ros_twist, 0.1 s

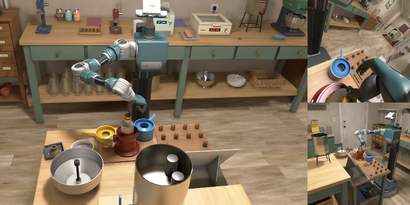R 487 -123 254, 0 1 -100, -42 91 0, 47, tips 29 18 123, 23 80 125, 7 80 125, -10 40 66, -21 39 59. Base. Camera 1783 -324 1209, -81 18 -56, 17 98 8

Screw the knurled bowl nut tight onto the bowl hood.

twist: {linear: {x: 0.054, y: -0.033, z: -0.010}, angular: {x: 0.01, y: 0.02, z: 0.31}}
gripper: {position: 0.047}
thumb: {thumb_x: -0.024, thumb_y: -0.005, thumb_z: 0.007}
index: {index_x: 0.000, index_y: 0.000, index_z: 0.000}
middle: {middle_x: 0.000, middle_y: 0.000, middle_z: 0.000}
ring: {ring_x: 0.000, ring_y: 0.000, ring_z: 0.000}
little: {little_x: 0.000, little_y: 0.000, little_z: 0.000}
cmd_vel: {linear: {x: 0.002, y: 0.002}, angular: {z: 0.01}}
